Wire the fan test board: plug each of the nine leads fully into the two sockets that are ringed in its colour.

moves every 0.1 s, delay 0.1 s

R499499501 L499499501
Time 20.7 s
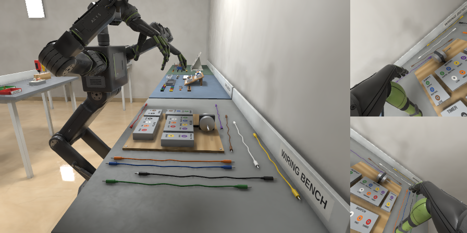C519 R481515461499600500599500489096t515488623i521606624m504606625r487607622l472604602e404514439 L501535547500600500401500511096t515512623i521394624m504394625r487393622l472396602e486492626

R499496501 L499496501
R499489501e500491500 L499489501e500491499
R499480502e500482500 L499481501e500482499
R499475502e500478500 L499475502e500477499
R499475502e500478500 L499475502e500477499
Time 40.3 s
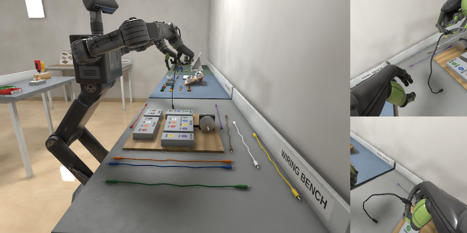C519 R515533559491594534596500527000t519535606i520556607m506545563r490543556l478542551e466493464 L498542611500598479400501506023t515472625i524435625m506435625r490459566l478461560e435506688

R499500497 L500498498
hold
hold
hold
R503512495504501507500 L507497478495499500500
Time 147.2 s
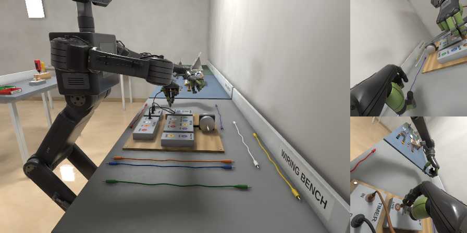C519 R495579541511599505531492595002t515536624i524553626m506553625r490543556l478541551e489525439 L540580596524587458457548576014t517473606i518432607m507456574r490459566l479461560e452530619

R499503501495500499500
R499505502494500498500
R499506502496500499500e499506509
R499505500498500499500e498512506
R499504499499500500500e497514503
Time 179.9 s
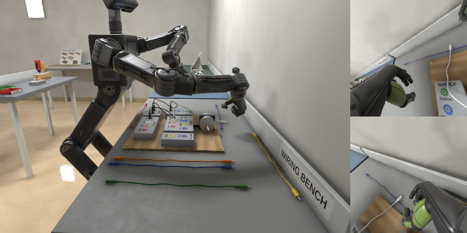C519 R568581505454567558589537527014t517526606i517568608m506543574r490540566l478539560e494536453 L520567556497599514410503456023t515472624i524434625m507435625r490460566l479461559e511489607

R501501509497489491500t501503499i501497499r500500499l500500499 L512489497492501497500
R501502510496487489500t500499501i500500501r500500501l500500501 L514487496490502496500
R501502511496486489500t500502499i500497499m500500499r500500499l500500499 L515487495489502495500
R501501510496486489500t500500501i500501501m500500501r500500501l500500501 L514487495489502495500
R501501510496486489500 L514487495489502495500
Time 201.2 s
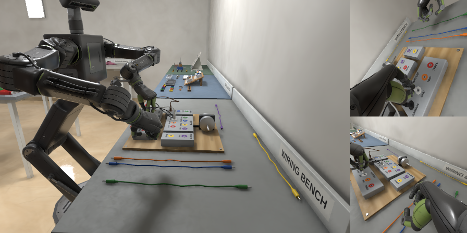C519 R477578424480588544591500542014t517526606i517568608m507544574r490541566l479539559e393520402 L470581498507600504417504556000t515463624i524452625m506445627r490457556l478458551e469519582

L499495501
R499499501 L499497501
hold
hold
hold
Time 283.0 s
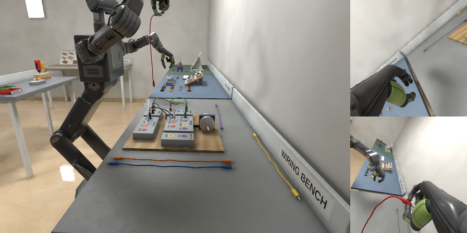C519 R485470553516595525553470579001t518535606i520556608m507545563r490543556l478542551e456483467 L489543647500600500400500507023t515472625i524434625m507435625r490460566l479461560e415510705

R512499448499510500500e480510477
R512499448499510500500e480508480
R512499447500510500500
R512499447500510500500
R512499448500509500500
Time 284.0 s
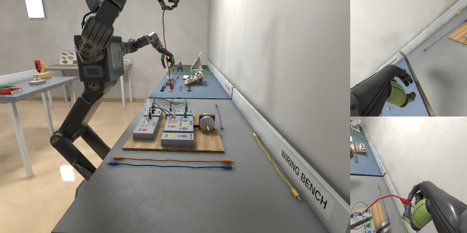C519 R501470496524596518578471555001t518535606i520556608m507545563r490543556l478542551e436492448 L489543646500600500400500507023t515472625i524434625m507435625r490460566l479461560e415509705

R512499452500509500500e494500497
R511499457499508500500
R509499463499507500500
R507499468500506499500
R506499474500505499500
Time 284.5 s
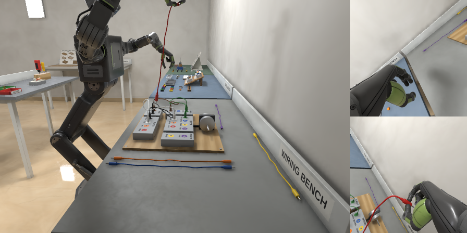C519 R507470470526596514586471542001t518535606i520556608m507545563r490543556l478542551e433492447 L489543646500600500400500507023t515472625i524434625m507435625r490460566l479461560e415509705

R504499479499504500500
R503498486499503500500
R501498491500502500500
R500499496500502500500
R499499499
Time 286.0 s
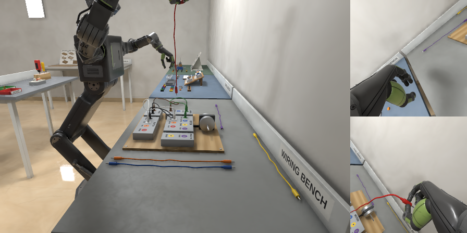C519 R510470460527596511589471536001t518535606i520556608m507545563r490543556l478542551e433491447 L489543647500600500400500507023t515472625i524434625m507435625r490460566l479461560e414509705

B500499500
B497494500
B492484500
B487474500
B483465500
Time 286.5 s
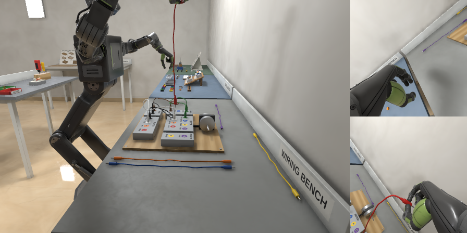C519 R510470459527596511589471536001t518535606i520556608m507545563r490543556l478542551e431491444 L488544645500600500400500507023t515472625i524434625m507435625r490460566l479461560e413509702

B479457500
B476450500
B474445500
B472442500
B471441500
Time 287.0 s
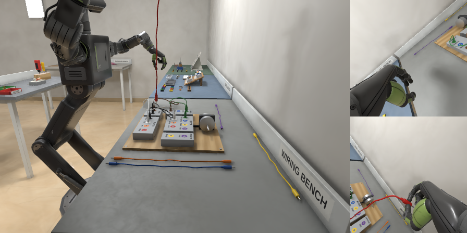C519 R495470433527596511589471536001t518535606i520556608m507545563r490543556l478542551e418491421 L474543620500600500400500507023t515472625i524434625m507435625r490460566l479461560e400509679

B471442500
B472443499
B474446499
B477452500
Rt503508497i501490493 B480459501
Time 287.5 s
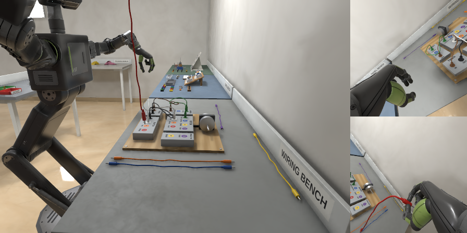C519 R477470402527596512589471535001t518535606i520556608m507545563r490543556l478542551e401491390 L456543589500600500400500507023t515472625i524434625m507435625r490460566l479461560e382509648

B484466500
B488475500
B493485500
hold
hold
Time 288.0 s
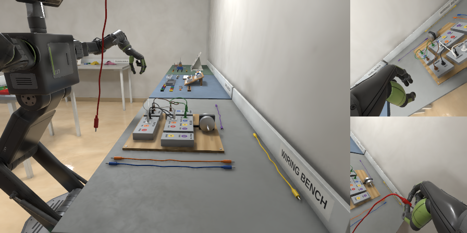C519 R468470386527596512589470536001t520534607i520555607m507545563r490543556l478542551e392491374 L447543573500600501400500507023t515472625i524434625m507435625r490460566l479461560e373509632

hold
hold
Rt500510496i500491494
hold
hold
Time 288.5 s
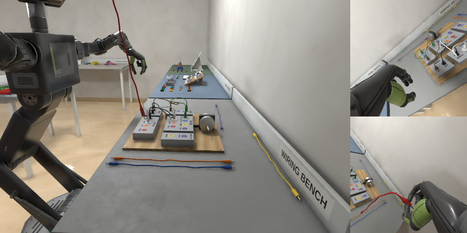C519 R469470387527596511589471536001t520534607i519555607m507545563r490543556l478542551e392491374 L448543574500600500400500507023t515472625i524434625m507435625r490460566l479461560e373509632

Rt500508497i502493496
Rt499505498i501496498
Rt499504498i501497498
Rt499504498
hold
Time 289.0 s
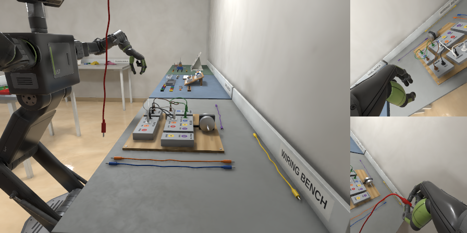C519 R469470387527596511589471536001t519534607i519556607m507545563r490543556l478542551e392491374 L448543574500600500400500507023t515472625i524434625m507435625r490460566l479461560e373509632

hold
hold
hold
hold
hold
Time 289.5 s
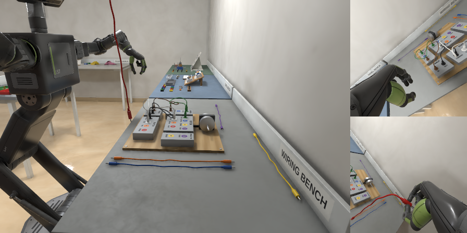C519 R469470387527596511589471536001t519534607i519556607m507545563r490543556l478542551e392491374 L448543574500600500400500507023t515472625i524434625m507435625r490460566l479461560e373509632

hold
hold
R498501500
R498505500
R499510500
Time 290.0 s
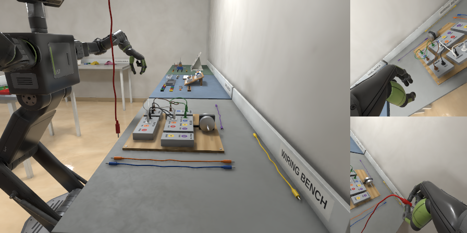C519 R469471387527596511589471536001t519534607i519556607m507545563r490543556l478542551e392491374 L448543574500600500400500507023t515472625i524434625m507435625r490460566l479461560e373509632

R499513500
R499518500
R498523500 L499499499
R498528500 L500499493499500500500
R499532500 L501499485497500500500
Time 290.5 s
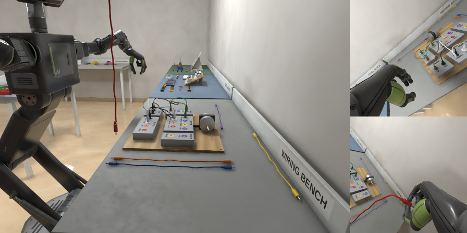C519 R469480387527596511589471536001t519534607i519556607m507545563r490543556l478542551e387498371 L448543574500600500400500507023t515472625i524434625m507435625r490460566l479461560e373509632

R500537501 L504499472495500500500
R499539502500500501500 L506499460493500500500
R500539504500499503500 L507499452492500500500
R500537507501499504500 L507499450492500500500
R500535511502500506500 L508498449491500500500
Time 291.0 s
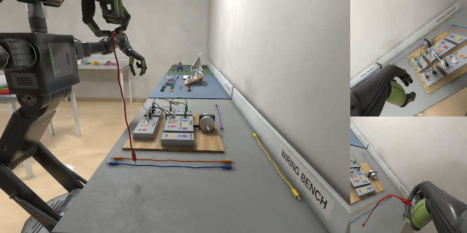C519 R469500387525596511589473536001t519534607i519556607m507545563r490543556l478542551e377507367 L450543556500600490400501506023t515472625i524434625m507435625r490460566l479461560e389509629

R500533515502500508500 L507498449491499500500e547498478
R500530518502499511500 L507498449491499500500e546497473
R500529521503499513500 L507497449491500499500e543500471
R500527524503499514500 L507497450490500499500e539503468
R500526527503499515500e518501505 L506497450490500500500e535503466
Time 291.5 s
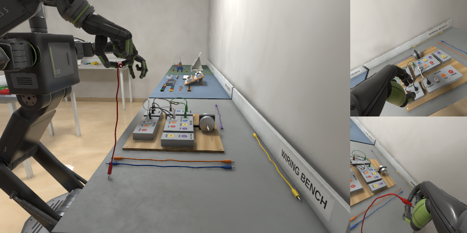C519 R469519396508598516592487536001t519534607i519556607m507545563r490543556l478542551e378510367 L455542527500597475400502505023t515472625i524434625m507435625r490460566l479461560e415509615

R500525529504500517500e522501507 L506497450491500500500e534503465
R500524529504500517500e525502509 L506497450491500499500
R500525530504499517500 L507498449491499499500
R500525530504499517500 L507498449491499500500
R500525529504499517500 L507498450491500500500
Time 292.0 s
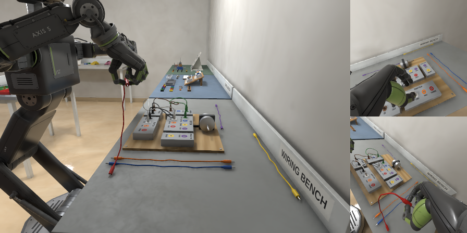C519 R468534411477595523592513537001t519534607i519556607m507545563r490543556l478542551e389511370 L459541498501591459400503504023t515472625i524434625m507435625r490460566l479461560e433511595

R500525530503499517500 L507498450490500499500e517507461
R500526530503499517500 L507499450490500499500
R500525529504499517500 L507500450491500500500
R500525527504499516500 L507504451491499500500
R500522525503499514500 L508504451490499499500e507513461
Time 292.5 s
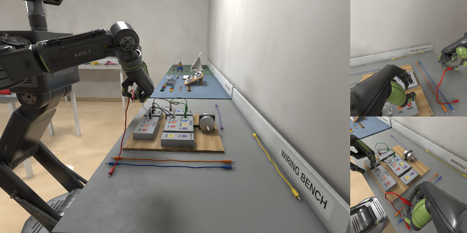C519 R467547425450582528584537540001t519534607i519556607m507545563r490543556l478542551e403515378 L463541472501584445400503504023t515472625i524434625m507435625r490460566l479461560e443516572

R499519523503500513500 L508508452491500499500
R499516520502500511500t499505497i500497498 L508511456492500500500
R499511516502499508500 L506514468493499500500
R499511513501499507500 L505519483494499499500
R500507510501500505500 L504518498
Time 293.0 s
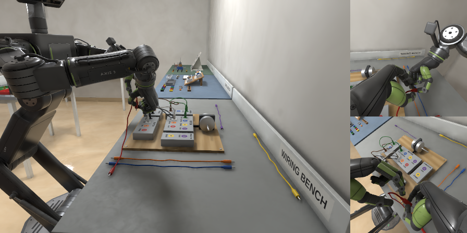C519 R467558438430564531571555544001t518535606i519557607m507545563r490543556l478542551e412521386 L468546444501574432400503503023t515472625i524434625m507435625r490460566l479461560e444524553

R499504507501500503500 L502516508e498508507
R498501504 L500511509e498506508
L499507507e498506505
Le499503503
hold
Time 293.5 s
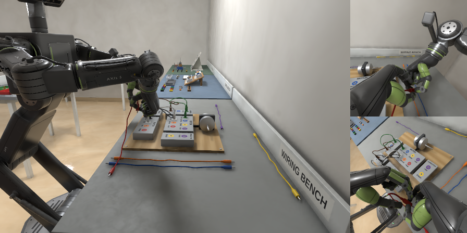C519 R467560441427560532567558545001t518535606i519557607m507545563r490543556l478542551e414522388 L469554445502572430400504502023t515472625i524434625m507435625r490460566l479461560e443530555

hold
hold
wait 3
L499498502
hold
hold
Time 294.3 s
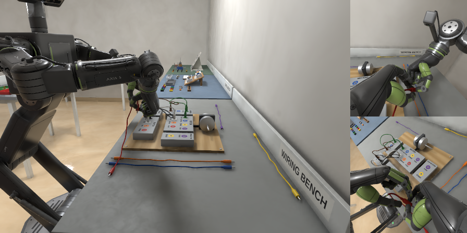C519 R467560440427560532567558545001t518535606i519557607m507545563r490543556l478542551e414522388 L469554445502572430400504502023t515472625i524434625m507435625r490460566l479461560e443530555

hold
R499499501 L497501500497498498500
L495502500494495496500
L494503499494493495500
L495502499494494496500
L496501500496496497500
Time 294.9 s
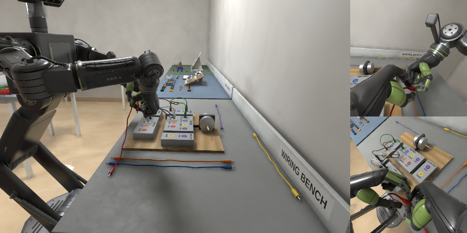C519 R467560440427560532567558545001t518535606i519557607m507545563r490543556l478542551e414522388 L468555444510567426401509495023t515472625i524434625m507435625r490460566l479461560e441535554

hold
hold
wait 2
Lt500495500i500504501m500506500
hold
Lt500495500i500505500m500506500
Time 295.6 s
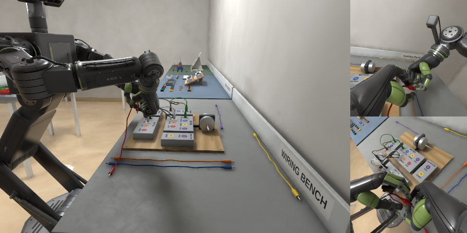C519 R467560440427560532567558545001t518535606i519557607m507545563r490543556l478542551e414522388 L468556444514564425401511491021t515471625i524435625m507436626r490460566l479461560e440538554

Lt500495500i500507500m500506500
Lt500495500i500506500m500506500
Lt500495500i500506500m500506500
Lt500500499i500507499m500501499
Lt500498499i500504499m499503499
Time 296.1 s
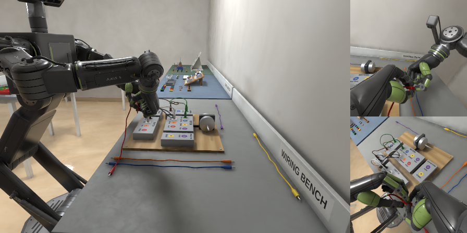C519 R467560440427560532567558545001t517535606i519557607m507545563r490543556l478542551e414522388 L468556444514564425401511491006t515465625i524443626m507444626r490460566l479461560e440538554

Lt500490497i499504498m499506497r500500499l500500499
Lt501484495i498505497m499508496r500500497l500500497
Li498506497l501500497
Lm500507497r500500497
Lr500500497l501499498
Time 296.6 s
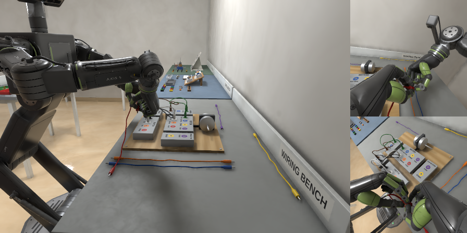C519 R467560440427560532567558545001t517535606i519557607m507545563r490543556l478542551e414522388 L468556444514564425401511492003t515463624i524445625m506446625r490460564l479461557e440538554

Rt501503498i501496498 Ll501500498
Lr500500497l500500498
Rt501503499i501497499 Lr500500497l500500498
Rt500501500i500499500
Rt499499500i499501500 Lr500499497l500499498
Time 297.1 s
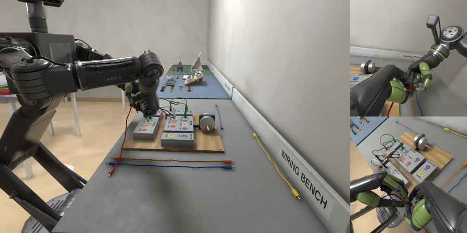C519 R467560440427560532567558545001t518535606i519557607m507545563r490543556l478542551e414522388 L468556444514564425401511492003t515463624i524445625m507445626r490460560l479461555e440538554

Rt499497501i499503500
Rt499495501i499505500
Rt500490502i499510500m500499505r500498504l501498502 Lr500499499l500499499
Rt500494501i499508500m500498507l500499503
Rt500498499m500498507r500498507l501498506
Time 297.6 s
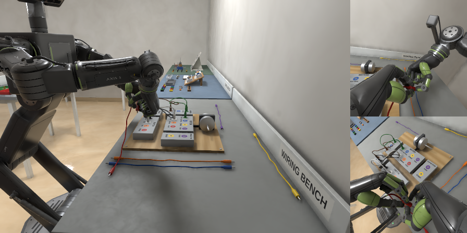C519 R467560440427560532567558545010t517529607i518563608m507545564r490542556l478542551e414522388 L468556444514564425401511492003t515463624i524445625m507445626r490459557l478459552e440538554

Rm500500506 Lr499499499l500499499
R501497499m500500505r500500504l500499502
R504495497r500500502l500500502
R509493494r500500502l500500502 L499499502
R512492492r500500502 L499500503502501500500
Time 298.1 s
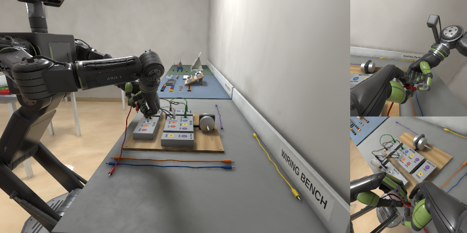C519 R468560439427560532567558545014t517526606i517568608m507543574r490541564l478539557e415522389 L468556444514564425401511492003t515463624i524445625m507445626r490458556l478458551e440538554

R513492490500499496500 L499501507506502500500
R514493490501498492500l500500501 L500502511509503499500e505485505
R513495489501497488500 L499503515513504499500e506480507
R512498489502496484500 L499504518516505499500e506478507
R510501489502496482500 L499503520518505499500
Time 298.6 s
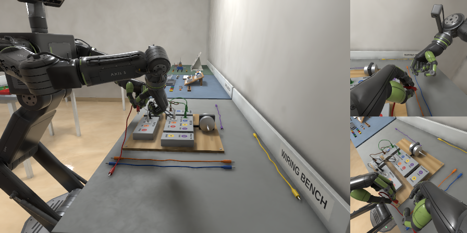C519 R476557434433567531572550548014t517527606i517568608m507543574r490541566l478539559e417520391 L468558449511574433401513497003t515463624i524445625m507445626r490458556l478458551e442532556

R509505490502496482500e491502490 L499503520518505498500
R509507490502495482500 L499503519517506498500
R509509490502495482500 L499504520517506499500
R508510491503496482500 L499505520518505499500
R507511491503496483500 L499506519518505499500
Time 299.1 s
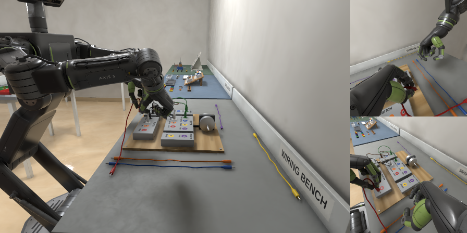C519 R482560428453583529579525556014t517527606i517568608m507543574r490541566l478539560e412522386 L468561459508590457402514511003t515463624i524445625m507445626r490458556l478458551e444521559

R506512492502496483500 L499508517517505499500
R505513493502495482500 L499510516517505498500e501486495
R505513492502495482500 L499513514518505498500e502487491
R505513492502496482500e487515494 L499514512517505499500e501491488
R504515492502496482500e488516496 L498518509514504499500
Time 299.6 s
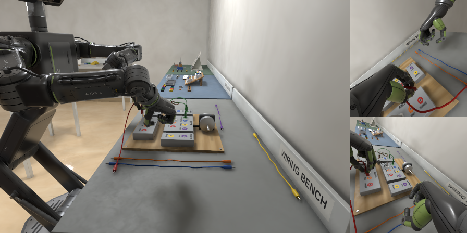C519 R488568422483594531577493564014t517527606i517568608m507543574r490541566l478539560e404529381 L468567470509599491404511526003t515463624i524445625m507445626r490458556l478458551e445513558

R506511493503495481500e490514499 L500517505510503499500
R505516493503495482500e492516500 L499522504506502500500
R506514492502496483500 L499520502503501500500
R505513492502496483500 L499514501
R505512493502496484500 L499509501
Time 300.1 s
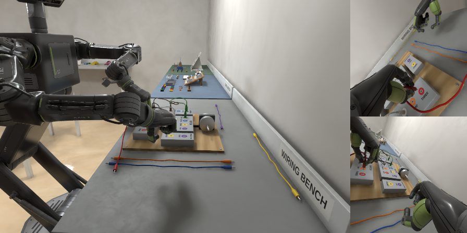C519 R492577418512593535564466568014t517527606i517568608m507543574r490541566l478539560e398537380 L468578473509599508406506532003t515463624i524445625m507445626r490458556l478458551e445516553

R504509494501497488500 L499504501
R503505497501498492500
hold
R499499501500499499500
hold
